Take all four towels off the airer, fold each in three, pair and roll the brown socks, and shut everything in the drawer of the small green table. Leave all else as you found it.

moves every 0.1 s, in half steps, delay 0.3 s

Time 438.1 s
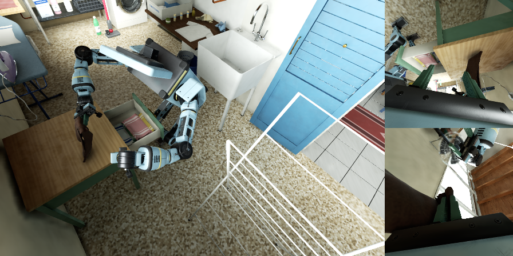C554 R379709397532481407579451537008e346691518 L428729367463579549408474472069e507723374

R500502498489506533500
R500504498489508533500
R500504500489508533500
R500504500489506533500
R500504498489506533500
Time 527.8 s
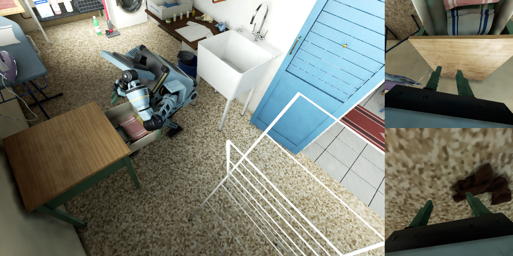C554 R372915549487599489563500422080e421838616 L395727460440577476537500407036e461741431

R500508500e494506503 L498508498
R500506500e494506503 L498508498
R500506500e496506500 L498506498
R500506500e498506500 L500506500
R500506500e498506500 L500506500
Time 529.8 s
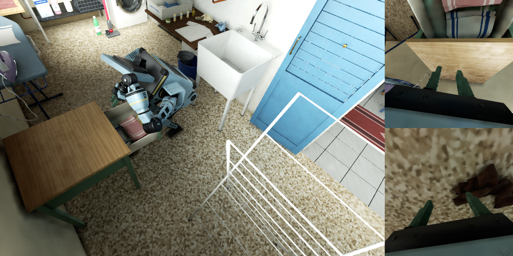C554 R372921549487598489563500422080e418843617 L394733459441577476537500407036e460746430

R500502500
R500504500
L500502500
R500502500
hold
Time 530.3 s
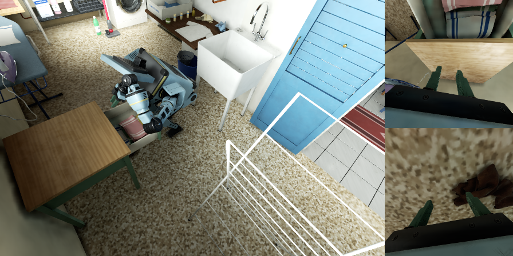C554 R372922549487599489563500422080e418843617 L393734459441577476537500407036e461747430

Re500504500 Le498502500
hold
hold
R500502502 L500500500
hold
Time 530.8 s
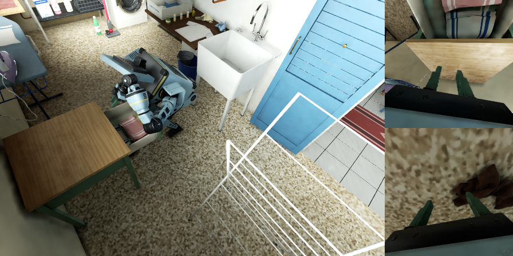C554 R372922548487598489563500422080e418844617 L394734459441577476537500407036e461747430

hold
R500502498500500500497
R501514486498500500500
R501528474496500500497
R501536470496500502500
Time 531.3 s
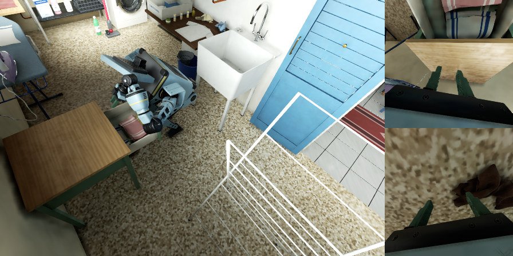C554 R372922549487599489563500422080e418844617 L393734459441577476537500407036e460747430

R501536470496500502497
R501534470494500501500
R501534470494500501496
R501536470e479502472
R501536470496500502497e475502472
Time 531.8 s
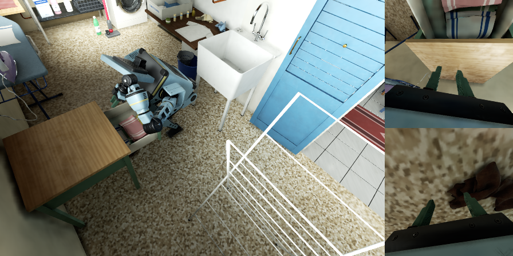C554 R372930543486598487563499422071e416845611 L393734459441577476537500407036e460747430

R501536472494500503500e473502473
R503532474e479500470
R500518482
hold
R500500502
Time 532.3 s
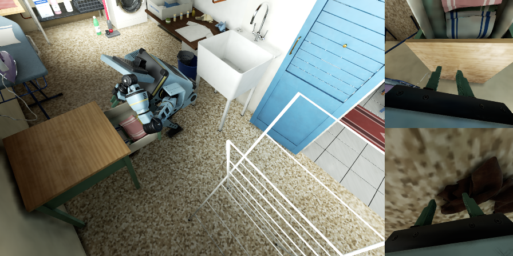C554 R372940534484597482563496422064e411845603 L393734458441577476537500407036e460747430

hold
hold
hold
R500504500
R500508500
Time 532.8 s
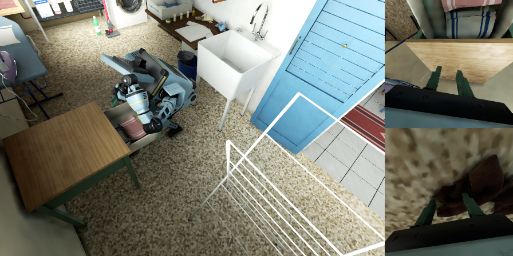C554 R372942532484597481563495422064e409845600 L393734459441577476537500407036e460747430

R500510498
R500512500498500500500
R500512500
R500512500
R500510498
R500510502
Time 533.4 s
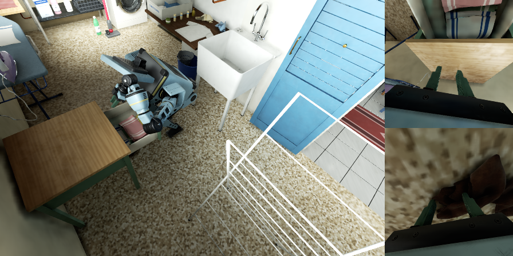C554 R372944532484597481563495422064e408845599 L393734459441577476537500407036e460747430

R500510500
R500512500
R500512498
R502512500
R500500500
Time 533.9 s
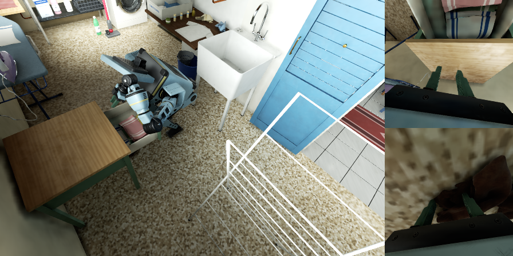C554 R372947532484597481563495422064e407845597 L393734459441577476537500407036e460747430

hold
hold
hold
hold
hold
